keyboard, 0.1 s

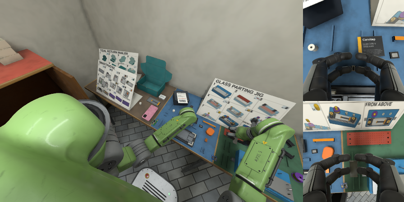R 495 589 221, 21 94 27, 83 -3 -56, 8, tips 18 -14 129, 18 10 128, -18 15 131, -18 -15 131. L 259 681 391, 27 87 41, 84 0 -54, 6, tips 18 11 131, 18 -11 131, -18 -11 131, -18 11 131. Base. Camera 698, 0 76 65, 100 0 0

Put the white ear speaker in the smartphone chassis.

R> x1 L> x6 index 0 1 0 middle 0 1 0 ring 0 -1 0
